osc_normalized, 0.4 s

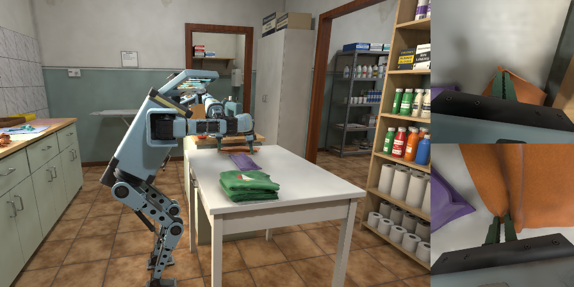R 638 21 837, 18 -7 -98, 33 95 0, 10. L 435 106 852, 1 0 -100, 26 96 1, 3. Base. Camera 28 -1446 1291, 23 94 -25, 97 -24 1

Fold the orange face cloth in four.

[-0.002, -0.005, -0.004, 0.008, -0.002, 0.000, 0.87, 0.000, 0.000, 0.000, 0.000, 0.000, 0.000, 1.00, 0.000, 0.000, 0.000]
